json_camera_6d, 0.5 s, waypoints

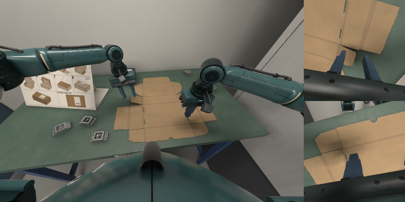R 159 57 450, -9 70 70, -99 2 -15, 0. L -118 -31 531, 16 74 65, -98 19 2, 42. Base. Head 0 46. Camera 446, 0 -70 -72
{"right": {"position": [0.159, 0.057, 0.450], "rotation": [0.118, 0.709, -0.695, -0.989, 0.019, -0.148], "gripper": 0.000}, "left": {"position": [-0.118, -0.031, 0.531], "rotation": [0.114, 0.640, -0.760, -0.981, 0.194, 0.016], "gripper": 0.042}, "base": [0.000, 0.000, 0.000], "head": [0.001, 0.798]}

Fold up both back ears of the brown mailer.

{"right": {"position": [0.228, -0.014, 0.514], "rotation": [0.113, 0.714, -0.691, -0.984, -0.018, -0.180], "gripper": 0.000}, "left": {"position": [-0.147, -0.008, 0.592], "rotation": [0.118, 0.712, -0.692, -0.978, 0.203, 0.042], "gripper": 0.000}, "base": [0.000, 0.000, 0.000], "head": [0.001, 0.798]}
